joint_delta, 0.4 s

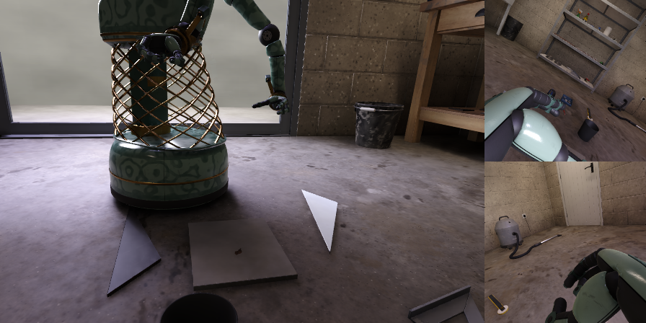R joints 93 -5 13 124 74 88 92, 295 -290 431, 72 -43 -54, -46 -89 10, 8, tips 14 24 89, 15 53 89, 5 36 61. L joints 49 19 5 45 -84 89 89, 306 112 318, -22 -96 -19, -97 22 -1, 81, tips 13 10 103, 18 -89 104, 3 -89 105. Torso joints 269. Camera 739 -711 419, -51 81 -29, 84 54 4

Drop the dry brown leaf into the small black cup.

R532468514549483484367509t500494501i499508502m500500502
